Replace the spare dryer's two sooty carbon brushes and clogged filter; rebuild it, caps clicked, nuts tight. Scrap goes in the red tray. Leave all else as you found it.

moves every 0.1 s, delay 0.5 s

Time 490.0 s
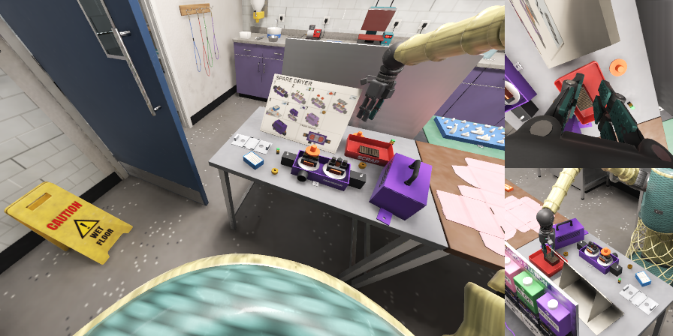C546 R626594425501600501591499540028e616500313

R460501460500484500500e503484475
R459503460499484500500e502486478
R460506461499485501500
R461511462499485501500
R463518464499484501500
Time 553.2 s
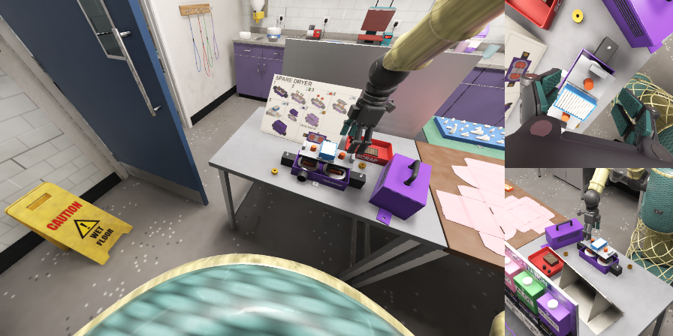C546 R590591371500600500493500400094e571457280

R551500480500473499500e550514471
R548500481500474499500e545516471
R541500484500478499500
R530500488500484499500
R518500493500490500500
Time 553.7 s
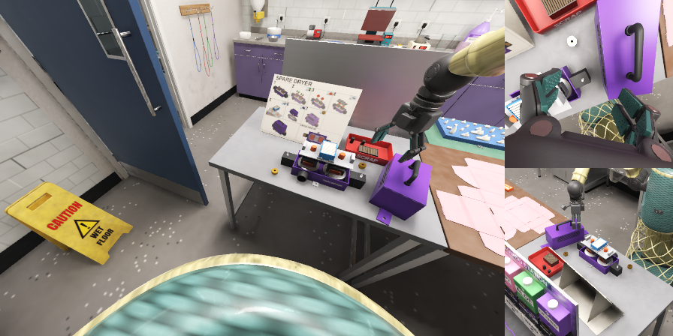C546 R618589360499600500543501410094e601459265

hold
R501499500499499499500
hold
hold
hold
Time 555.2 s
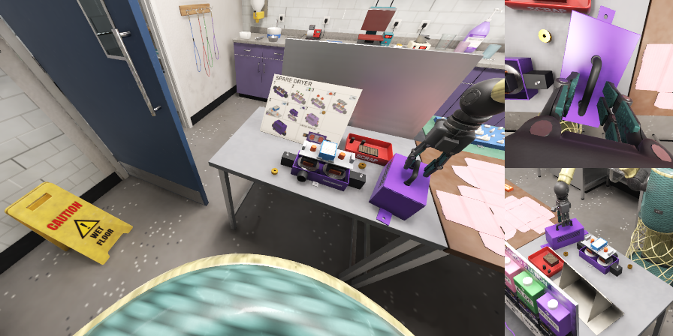C546 R641601351500600500577500436044e628471256

R499500500500500500460
R499500500500500500460
R500499500500500500460
R500499500500500500474
hold
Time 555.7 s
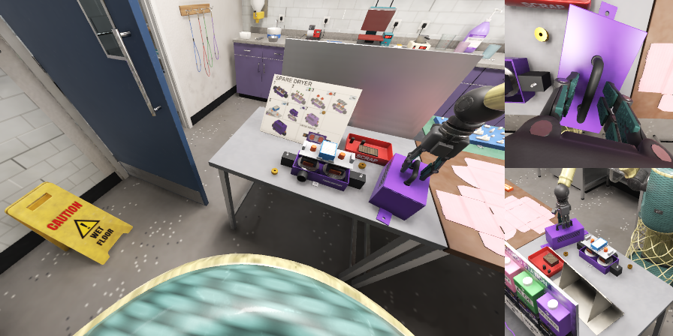C546 R641604351500600500577500436044e628472258

hold
R499497500
R499488500
R499475500
R499461500e494490480
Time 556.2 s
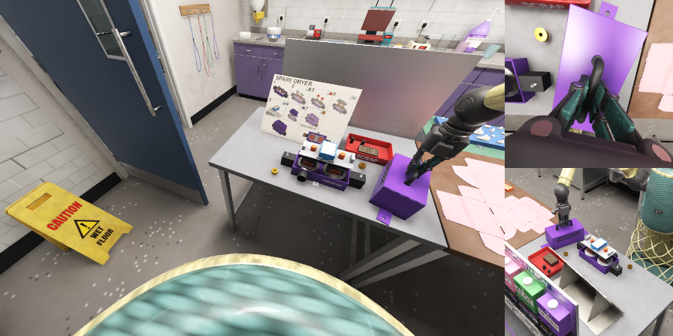C546 R641604351500600500577500436013e628472258

R499450500e492489476
R499445501500503500500e488487477
R495445502500507500500e482484482
R483451507500514499500e472481493
R470457512500520499500
R460465516500523499500
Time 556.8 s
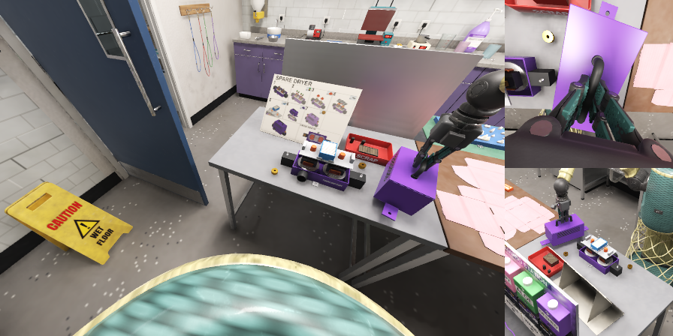C546 R641593351500600500577500436013e627469253

R456471517500523499500
R454478517500523499500e452484516
R453482518500523500500
R451485519500524500500
R450487519500524500500
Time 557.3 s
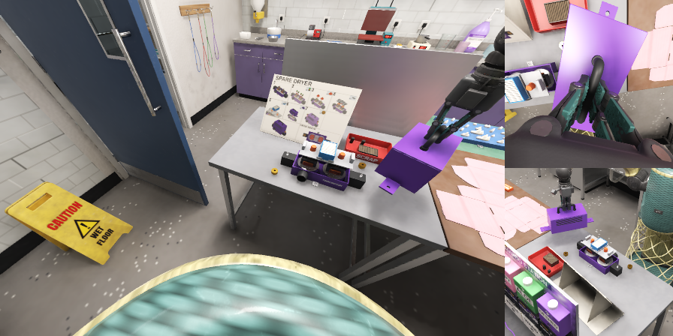C546 R632567355500600500559500419013e614460247

R449491520500523499500e450494518
R450494520500523499500
R451500519500523500500
R452506518500523500500
R457518516500523500500
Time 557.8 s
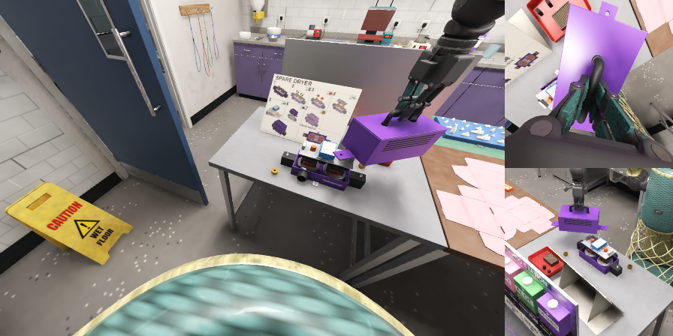C546 R607557364500600500518500402013e587452256

R466530513500522500500e463508525
R481542507500514500500e481509524
R495548502e497510524
R501545499e504509521
R501536499500500500500e505508518
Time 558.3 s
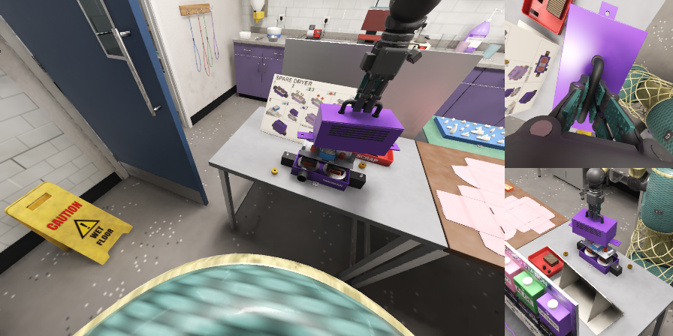C546 R580558375500600500474500403013e560450267

R500525499
R500516499
R501507499
hold
hold
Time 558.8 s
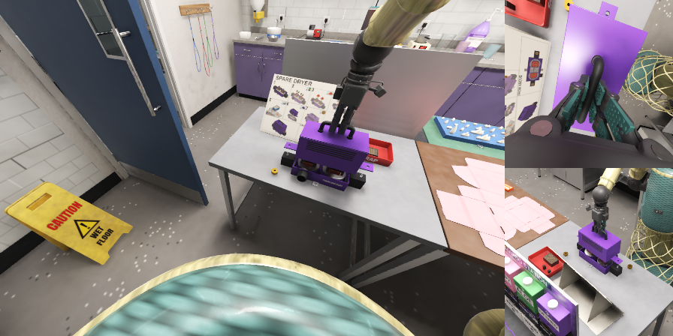C546 R573581377500600500458500409013e550456279

hold
R499498500
hold
R498499500
R498501500
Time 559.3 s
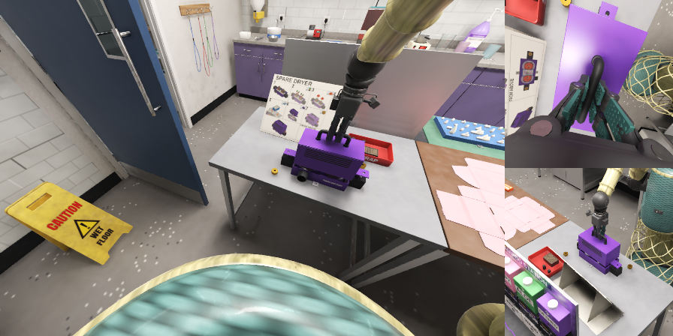C546 R573588377500600500458500409013e551458284

R499503500
R500503500
R500503499
R500503499
R500504499
R500504500
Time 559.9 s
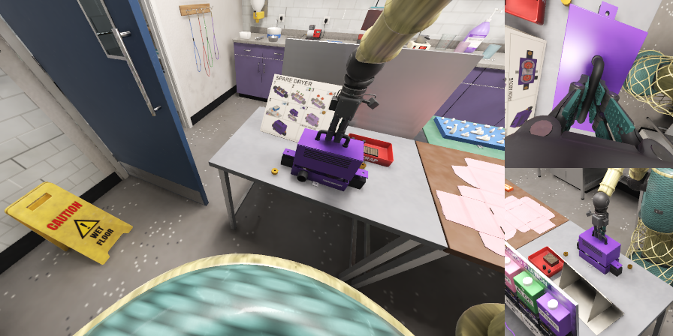C546 R573588378500600500458500409013e551458284

R499504500
R499503499
R500503499
R499503500
R500499500500500500500
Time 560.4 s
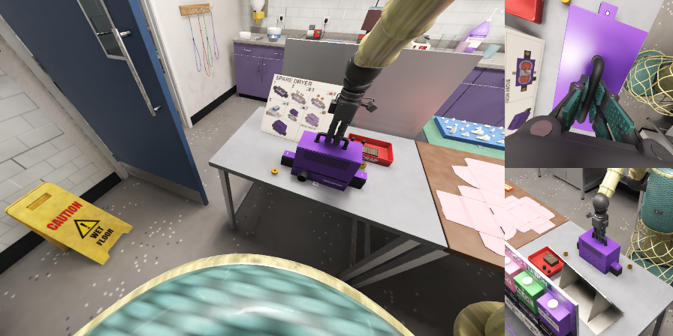C546 R573591377500600500458500409013e551459286

hold
hold
R499499500
hold
hold
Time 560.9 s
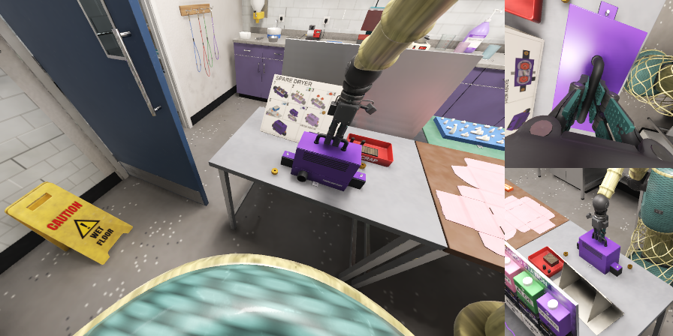C546 R573592377499600501458500409013e552459286

R499500500499500499531
hold
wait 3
R500499500
R500496500
R500487500
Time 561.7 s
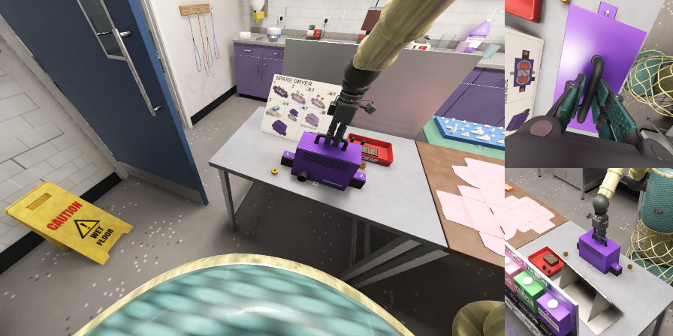C546 R573592377500600500458500409034e551459286

R499475500500499500500
R494462500500494500500
R485458500500488500500
R469472499500482500500
R453492499500477501500e499496490
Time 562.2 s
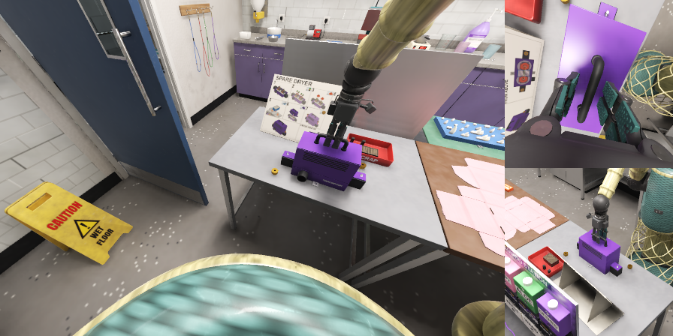C546 R573591377500600500458500409044e551459286

R447509500500475500500e499500499
R448519500500475500500
R451526498500476501500
R453531499500476501500
R456535499500475501500
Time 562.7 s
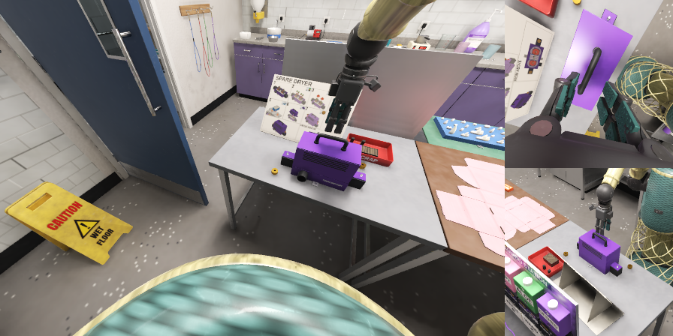C546 R566575377500600500473500404044e548454277

R460539499500475501500
R468544499500476501500
R476548499500478501500
R487550500500485501500e503520533
R496547500500493500500e501519530
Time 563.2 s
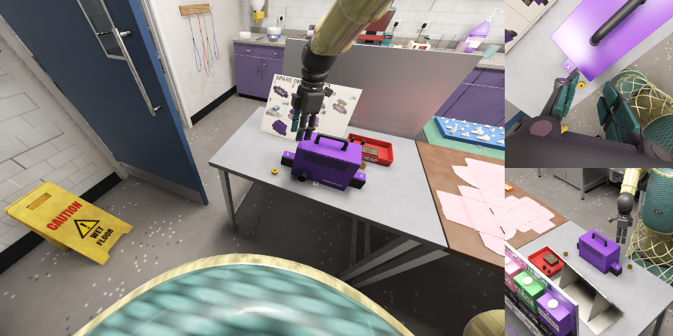C546 R539585377501600500519500402044e546456280

R500536499
R500523499
R500511499
hold
hold
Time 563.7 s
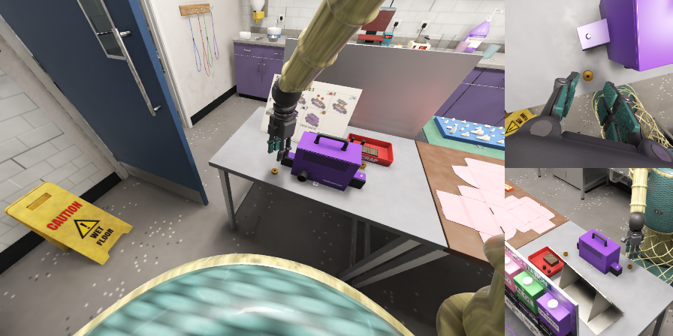C546 R523609377500600500556500417044e545465296

hold
R499508500
R499517500
R499522500
R499520501
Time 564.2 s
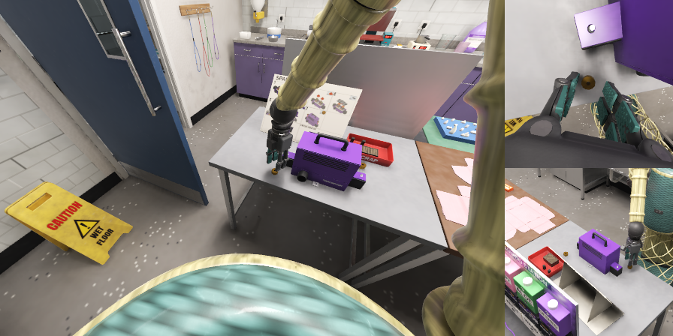C546 R523621376500600500557500418044e544470303

R500516500
R500511500
R500506499
hold
R500500500
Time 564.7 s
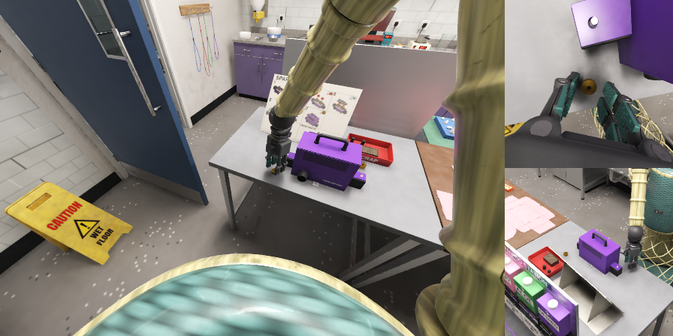C546 R523628376500600500557499418044e543473307

hold
R500500500500500500472
hold
hold
hold
R500498500
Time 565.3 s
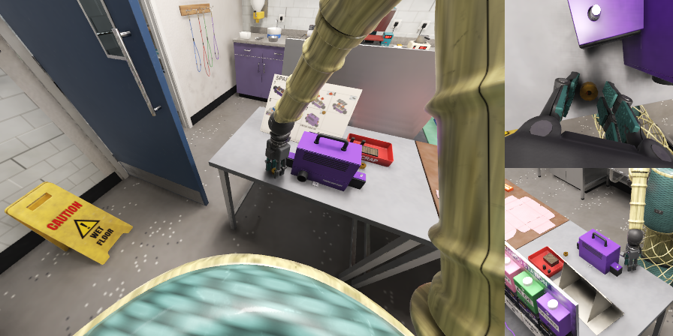C546 R523632376500600500557500418044e542476310

R500488500
R500476500
R500463500500498500500
R500455501500493501500e517479475
R502460503500475501500e534485483
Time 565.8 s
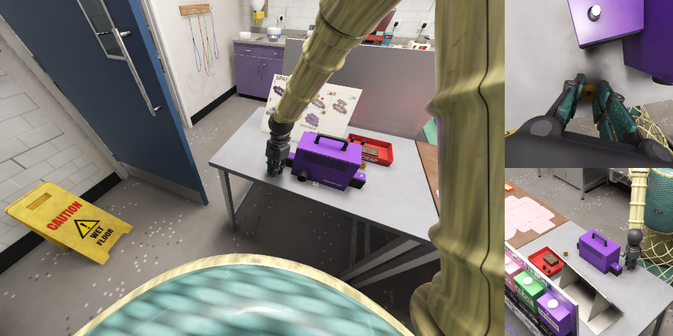C546 R523632376500600500557500418025e542476310

R506470506500456500500e549495494
R509479510500447500500
R512481514499446501500
R513483516499446501500
R515487517500445500500
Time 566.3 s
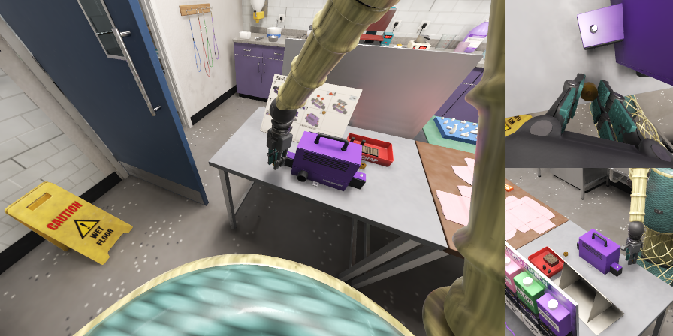C546 R523618377500600500561500421025e546469301

R516491518501445500500e555524512
R516494519500446501500
R517502519500446501500
R515510517500448500500
R509520510500457500500
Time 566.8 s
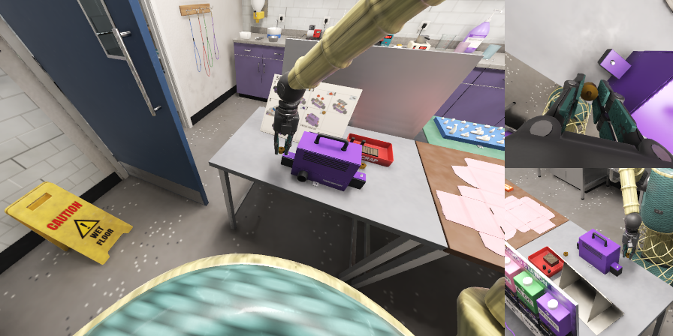C546 R528605382500600499600500501025e575471302

R503526504500470500500e518526515
R500526501501484500500
R500520500
R499510499500499500500
hold
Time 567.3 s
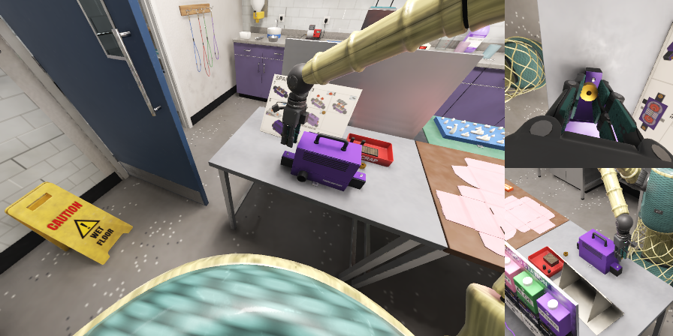C546 R537604392500600499552501585025e600486310

R500500500
R500500500
hold
R499501500
R500502500
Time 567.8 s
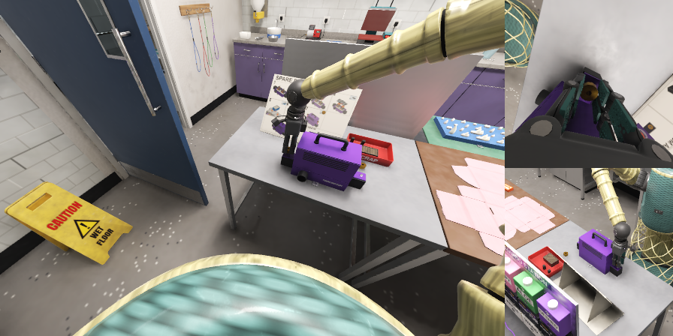C546 R538615393500600500526500597025e604494315

R500504500
R500504500
R500504499
R499503499
R500500500
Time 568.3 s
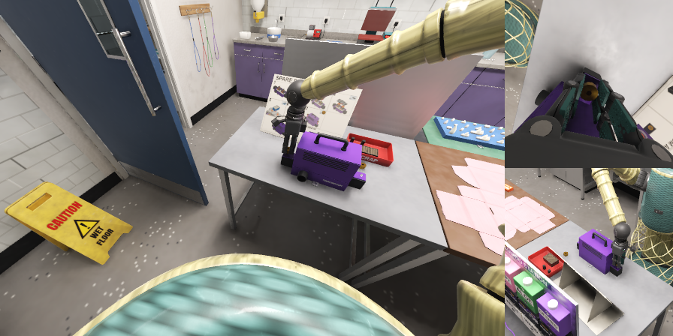C546 R538615393500600500526500597025e604495316

hold
hold
hold
hold
hold
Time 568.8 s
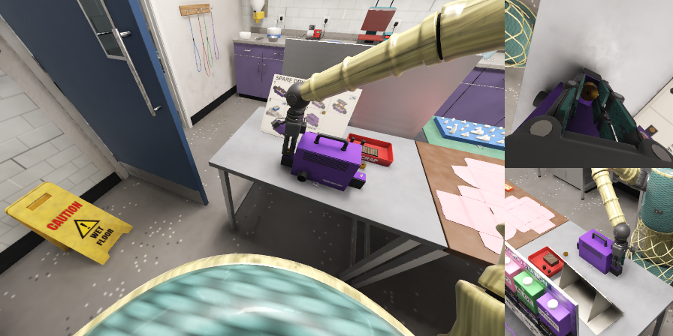C546 R538617393500600500526500597025e604495316

R499500500500504500500
R499500500500511500500
R499500500500529500500
R499500500500546500500e474481496
R499500500500554499500
R499500500500556499500e463478495
R499500499500556499500
R499500499500556499500
R499500499500556499500
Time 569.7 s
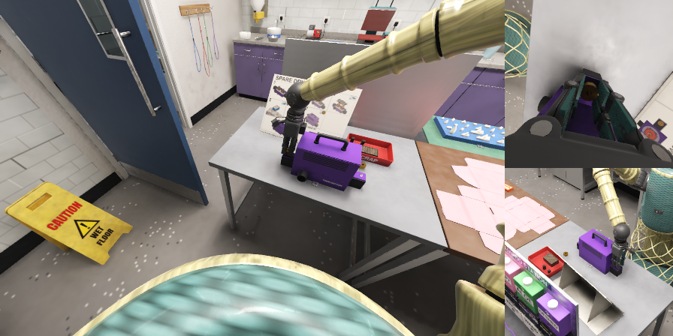C546 R538617393500600500546501589025e600492316

R499500500499552499500e459487495
R499497500499533499500
R499495500
hold
hold
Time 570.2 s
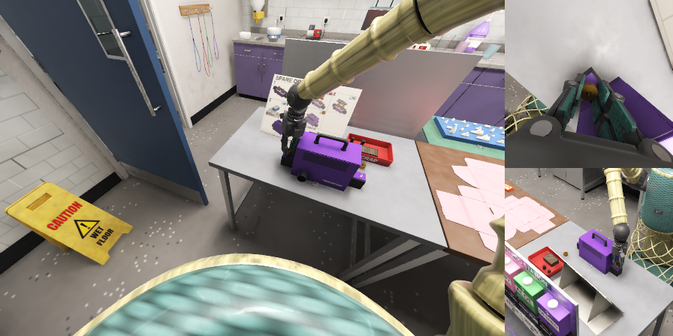C546 R538617393499600500600501507025e581481312

R500499499500500500500
hold
hold
hold
R500499500
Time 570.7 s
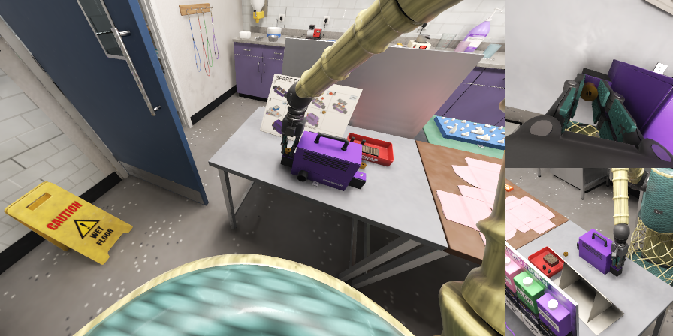C546 R538617393499600500591500458025e569477311

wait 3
R500500500500500500510
R500500500500500500509
hold
hold
R501499501500500499500
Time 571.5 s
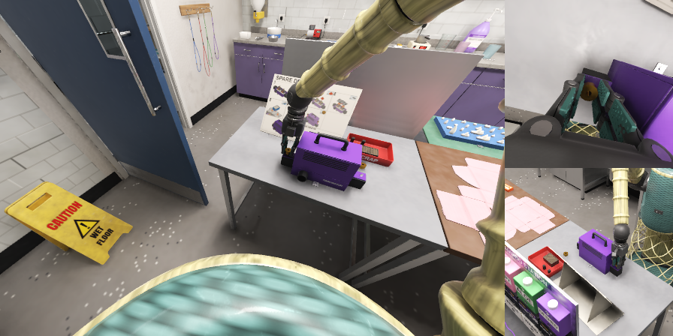C546 R538617393499600500591501458025e570477311

R509499509498500495500
R513499516496500492500
R503500516497500494500
R491501506499500497500
R481500481
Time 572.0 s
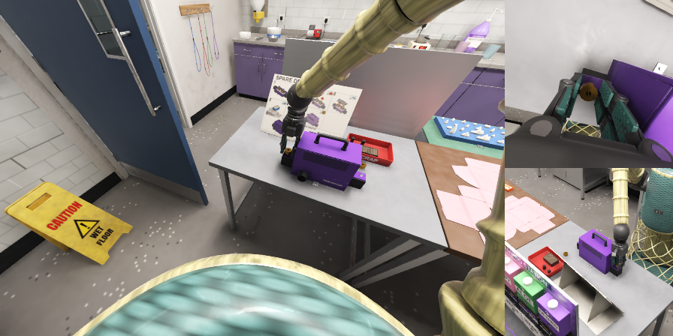C546 R538617393499600500591500458034e570477311

R479500463
R491499468
R507499488e509495493
R519501518e517508508
R521502536e515518519
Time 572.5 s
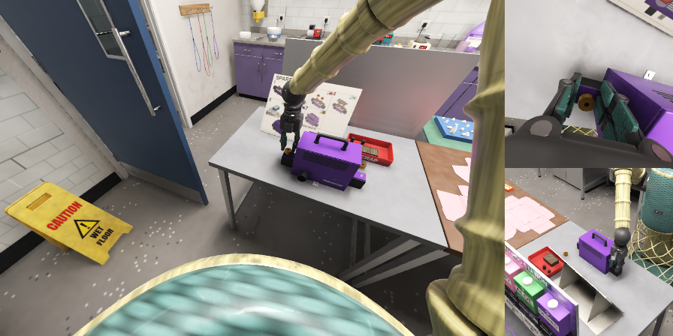C546 R539617398508600496590491458035e562480315

R510502530
R493501511
R481500481
R479499464
R490499468
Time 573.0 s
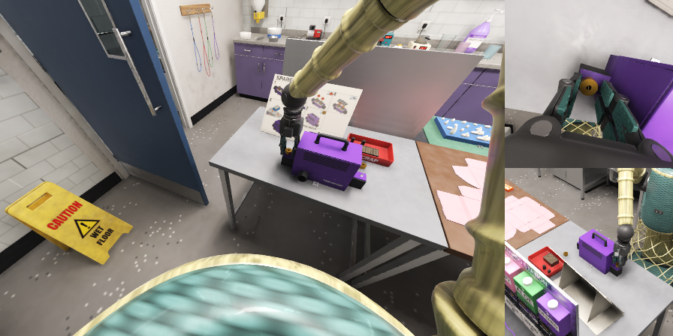C546 R539616394507600497590492458034e563476311

R507499489
R519500518e516508508
R522501536
R510501530
R493500511
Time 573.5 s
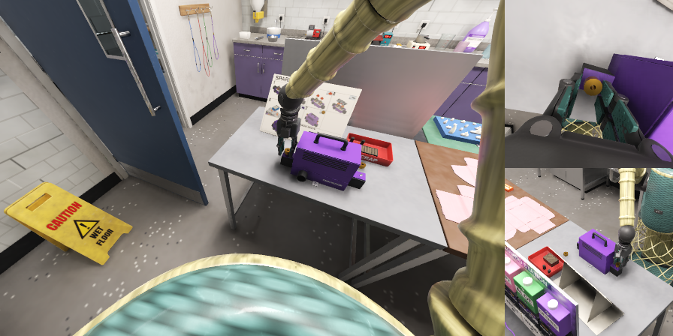C546 R535617390508600496590491458034e560477312

R480499482
R479499464
R490499469
R507499489
R519500518e517508508
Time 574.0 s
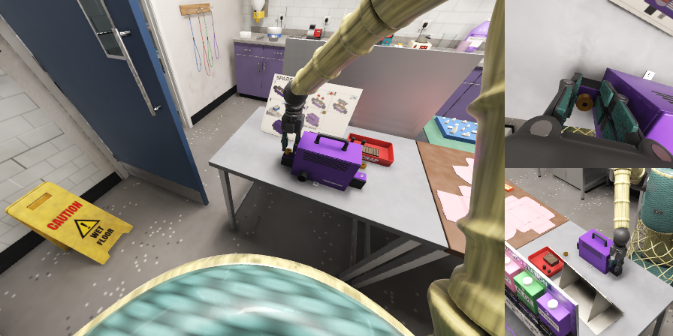C546 R540617399507600496590492458034e564480314

R522501536
R510501530
R493501511
R480500482
R479499464
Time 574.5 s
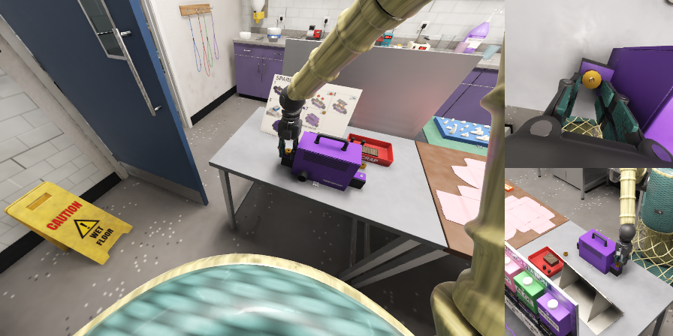C546 R537617389508600497590492458035e560475310

R490499468
R506499488
R520500518e517508508
R521501537e518518518
R511501531
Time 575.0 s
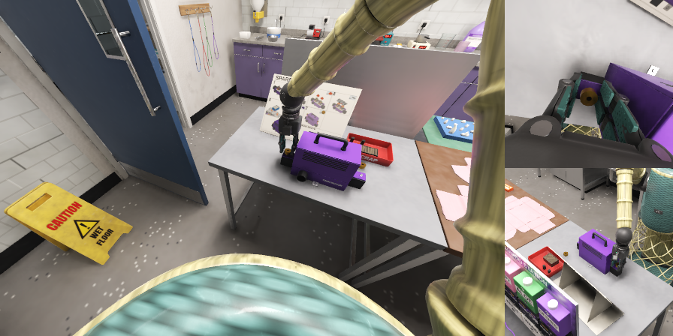C546 R536618394508600496590491458035e561479314

R493501511
R480500482
R478499464
R490499468
R507499488
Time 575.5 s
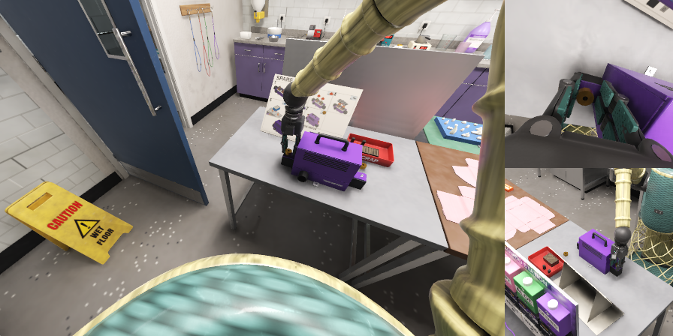C546 R541617397507600496590492458035e564479313

R519500518
R522501537e517518518
R510501531
R494501513
R488499492501500501500
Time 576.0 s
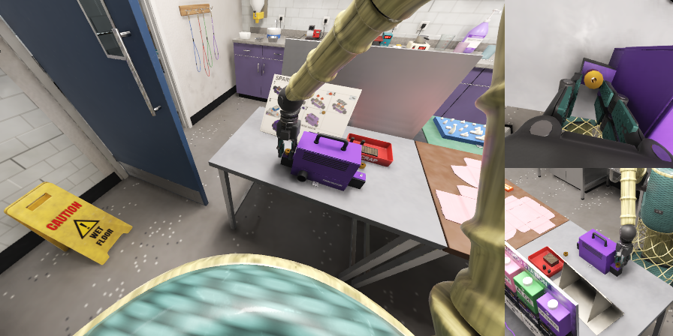C546 R536618388508600497590491458034e560476311

R490498481502500503500
R494498485
R497499494
hold
hold
